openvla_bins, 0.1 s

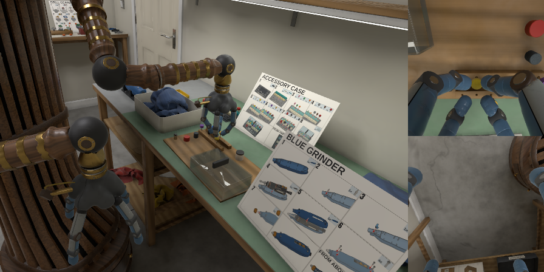R -274 241 762, -7 86 50, 34 -45 83, 195, tips 0 -110 179, 109 0 179, 0 109 179, -109 0 179. L 58 -22 1203, -7 86 50, -97 -17 16, 28, tips 0 24 179, 23 0 179, 0 -23 179, -23 0 179. Base. Camera 663, 7 -86 -50

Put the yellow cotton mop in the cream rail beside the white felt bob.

128 128 128 128 128 128 255 128 128 128 128 128 128 128 128 128 128 128 128 128 130 129 128 128 128 36 128 128 128 128 128 128 128 128 128 128 128 128 128 128 128
